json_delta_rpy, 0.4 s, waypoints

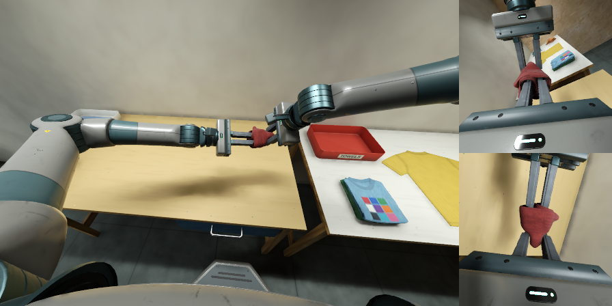R 590 -96 1059, 44 27 -86, 87 12 48, 28. L 571 -69 1069, 21 -96 -18, -88 -10 -47, 13. Base. Head 5 48. Camera 135 7 1473, 66 6 -75, 9 -100 0

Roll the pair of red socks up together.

{"right": {"position": {"x": -0.3, "y": -10.5, "z": -3.8}, "rotation": {"roll": 0.0, "pitch": 0.1, "yaw": 0.4}, "grip": 0.19}, "left": {"position": {"x": 2.2, "y": -0.2, "z": 0.8}, "rotation": {"roll": -0.1, "pitch": -0.1, "yaw": 0.4}, "grip": 0.11}, "base": {"forward": 0.0, "left": 0.1, "turn_left": 0.0}}
